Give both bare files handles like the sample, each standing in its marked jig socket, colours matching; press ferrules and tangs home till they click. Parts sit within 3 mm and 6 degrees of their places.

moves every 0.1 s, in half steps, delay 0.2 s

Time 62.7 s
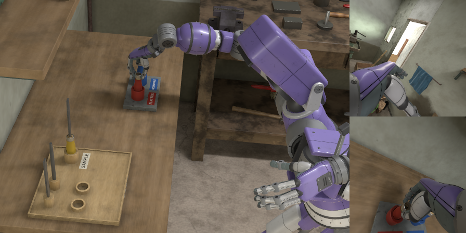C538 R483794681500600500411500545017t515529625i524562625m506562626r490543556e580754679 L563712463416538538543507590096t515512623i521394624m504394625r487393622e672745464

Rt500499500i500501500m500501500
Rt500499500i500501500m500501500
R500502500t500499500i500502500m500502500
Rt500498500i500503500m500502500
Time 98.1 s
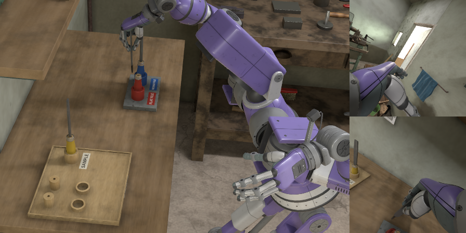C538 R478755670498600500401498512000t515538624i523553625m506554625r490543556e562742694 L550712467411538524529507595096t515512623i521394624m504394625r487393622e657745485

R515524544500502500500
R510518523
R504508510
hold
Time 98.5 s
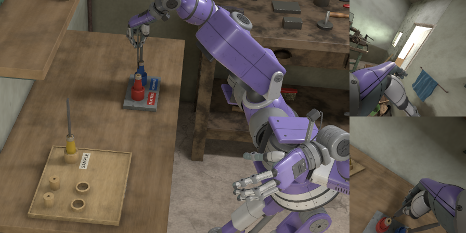C538 R482760682498600500401498513000t515538624i523553625m506554625r490543556e572745694 L550712468411538524529507595096t515512623i521394624m504394625r487393622e657745485

R500500500
hold
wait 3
R502506498501498504500
R503512493501498506500
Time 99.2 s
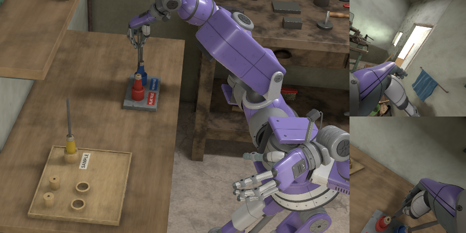C538 R482761683498600500401498513000t515538624i523553625m506554625r490543556e574745694 L550712467411538524529507595096t515512623i521394624m504394625r487393622e657745485

R503518493503500506500
R503520493503500506500
R503520495
R502518498500500502500
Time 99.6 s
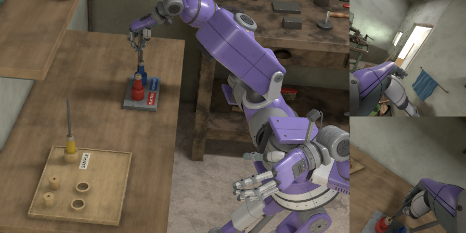C538 R483764682494600502401494512000t515538624i523553625m506554625r490543556e577746694 L550712467411538524529507595096t515512623i521394624m504394625r487393622e657745485

R500516500
R500516500
R500516500
R500512500
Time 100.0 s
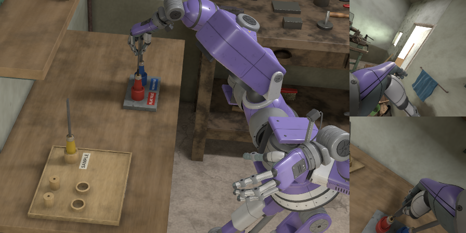C538 R483768682493600502401493512000t515538624i523553625m506555625r490543556e579746694 L550712467411538524529507595096t515512623i521394624m504394625r487393622e657745485

R500506500
hold
hold
hold
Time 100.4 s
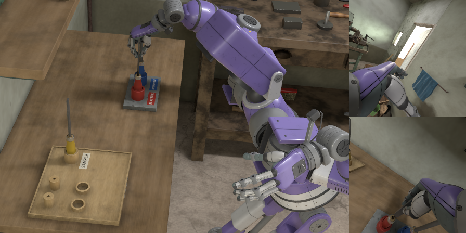C538 R483771682493600502401493512000t515538624i523553625m506554625r490543556e580746694 L550712467411538524529507595096t515512623i521394624m504394625r487393622e657745485

R500508500
R500518500
R500526500e504508499
R500530500
R500528500
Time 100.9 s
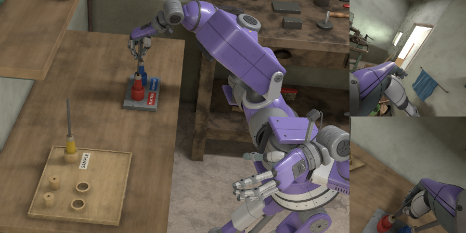C538 R483773682493600502401493512000t515538624i523553625m506554625r490543556e581746694 L550712467411538524529507595096t515512623i521394624m504394625r487393622e657745485

R502524500
R500530500
R500532502
R500532502
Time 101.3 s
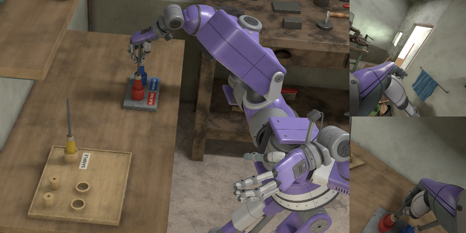C538 R483777682492600502401492512000t514538624i523552625m506554625r490543556e582747694 L551712467411538524529507595096t515512623i521394624m504394625r487393622e657745485

R500530502
R501522504
R501514504
R498502502
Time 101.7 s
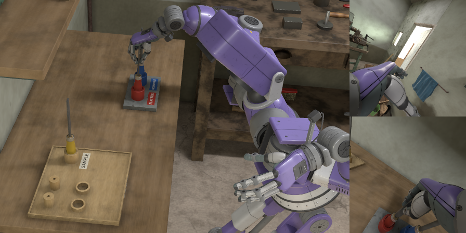C538 R483777681491600503401491512000t514537624i523552625m506553624r490543556e582747694 L551712467411538525529507595096t515512623i521394624m504394625r487393622e657745485

R500492502
R500484502
R500480500
hold
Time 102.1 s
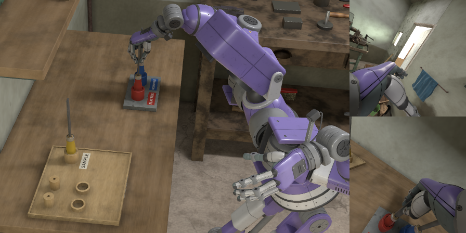C538 R483776682493600502401493512000t514537624i523552625m506554625r490543556e582747694 L550712467411538524529507595096t515512623i521394624m504394625r487393622e657745485

hold
R500498500
R500498500
hold
hold
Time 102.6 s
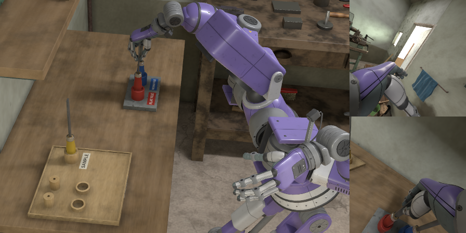C538 R483774682493600502401493512000t514537624i523552625m506554625r490543556e581746694 L550712467411538524529507595096t515512623i521394624m504394625r487393622e657745485

R500504500
R500510500
R500512500
R500512500t502511496i499495498
R500508500t501504499i500498499m500499499
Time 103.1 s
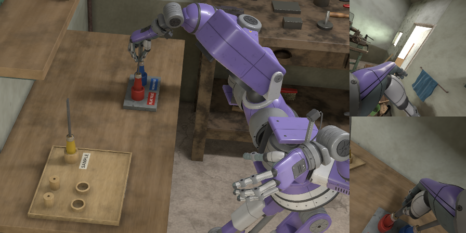C538 R483775682493600502401493512000t514537624i523552625m506554625r490543556e582746694 L550712467411538524529507595096t515512623i521394624m504394625r487393622e657745485

R500504500t500499500i500501500m500501500
Rt500499500m500502500
Rt500498500i500502500m500502500
Rt500498500i500503500m500503500
Rt500495500i500508500m500506500r500499502
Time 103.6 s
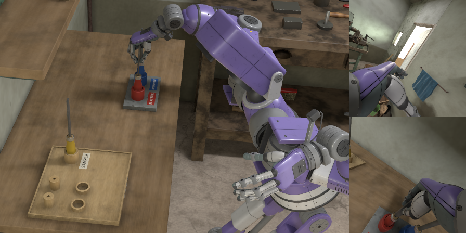C538 R483777682493600502401493512004t514535625i524553625m506555625r490543556e582746694 L550712467411538524529507595096t515512623i521394624m504394625r487393622e657745485

Rt501492499i500511500m500509500r500499505
R500502500t501494499r500497506
Rt501497500r500498506
Ri500502500r500499505
